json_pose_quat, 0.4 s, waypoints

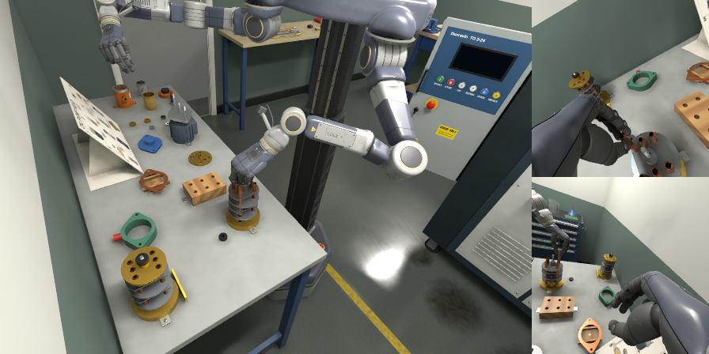R 423 -499 1211, -3 42 -91, 74 62 26, 16, tips 14 31 125, 24 62 126, 6 62 125, -10 40 66, -21 39 59. L 454 12 1035, -6 -21 -98, -94 34 -2, 4, tips 14 -36 125, 24 -53 126, 6 -56 126, -10 -41 59, -21 -41 54. Base. Camera 958 414 1613, -64 -40 -66, -59 81 8
{"right": {"position": [0.423, -0.499, 1.211], "rotation": [0.103, -0.394, -0.894, -0.189], "gripper": 0.016, "thumb": [0.014, 0.031, 0.125], "index": [0.024, 0.062, 0.126], "middle": [0.006, 0.062, 0.125], "ring": [-0.010, 0.040, 0.066], "little": [-0.021, 0.039, 0.059]}, "left": {"position": [0.454, 0.012, 1.035], "rotation": [0.084, 0.569, -0.815, 0.070], "gripper": 0.004, "thumb": [0.014, -0.036, 0.125], "index": [0.024, -0.053, 0.126], "middle": [0.006, -0.056, 0.126], "ring": [-0.010, -0.041, 0.059], "little": [-0.021, -0.041, 0.054]}, "base": [0.000, 0.000, 0.000]}

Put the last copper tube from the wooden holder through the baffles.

{"right": {"position": [0.423, -0.500, 1.212], "thumb": [0.015, 0.031, 0.125], "index": [0.023, 0.063, 0.126], "middle": [0.006, 0.061, 0.125]}, "left": {"position": [0.454, 0.012, 0.992], "rotation": [0.084, 0.570, -0.814, 0.071], "gripper": 0.000, "thumb": [0.015, -0.040, 0.124], "index": [0.023, -0.051, 0.125], "middle": [0.006, -0.054, 0.125], "ring": [-0.010, -0.042, 0.059], "little": [-0.021, -0.040, 0.054]}}
